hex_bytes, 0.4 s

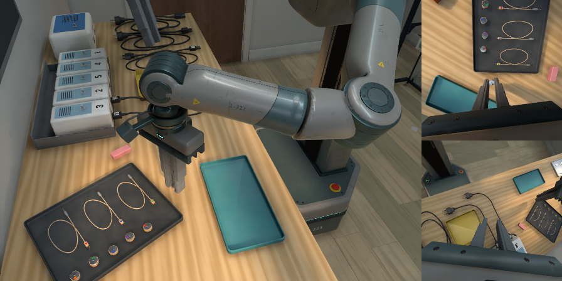R -154 406 824, 29 91 -29, -33 -18 -92, 26. L -78 556 464, -1 100 -1, -78 -1 63, 16. Camera 605, 0 68 73, 100 0 0

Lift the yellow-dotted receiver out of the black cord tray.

979A68AD5592A7FC84CB468083D8488087EE3A9FFE
